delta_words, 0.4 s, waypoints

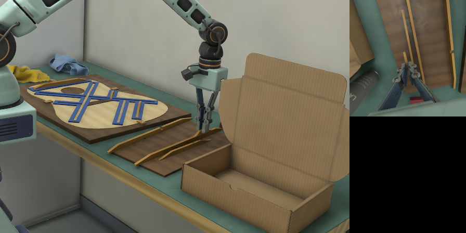R 131 553 1455, 0 100 0, -79 0 61, 6. Base. Camera 633, 3 34 94, 100 -8 0

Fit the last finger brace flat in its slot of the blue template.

R left 132 up 10 away 80 cw 16 close 6
